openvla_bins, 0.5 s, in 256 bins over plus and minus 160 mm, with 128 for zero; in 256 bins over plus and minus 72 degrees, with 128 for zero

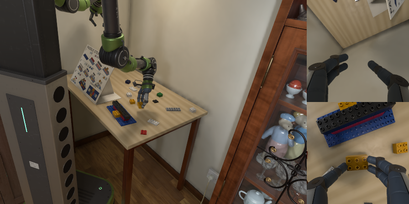R -69 7 1273, -28 87 42, -29 -49 82, 41, tips 0 -31 144, 12 28 147, -12 28 147. L -402 -580 1578, 0 65 76, -100 6 -5, 44, tips 0 31 145, 12 -30 147, -12 -30 147. Base. Camera 698, 11 -87 -48

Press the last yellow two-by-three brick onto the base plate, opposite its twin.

82 128 116 131 111 119 54 128 128 128 128 128 128 128 128 128 128 128 128 128 128 128 90 128 128 128 128 128 128 128 128 128 128 128 128
